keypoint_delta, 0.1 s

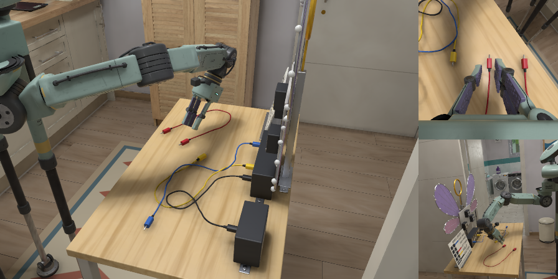R -53 605 1015, -42 81 -42, -70 1 71, 26. Base. Camera 675, 0 55 83, 100 -1 0

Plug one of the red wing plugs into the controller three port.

R499501500500500502501500502 B500500500
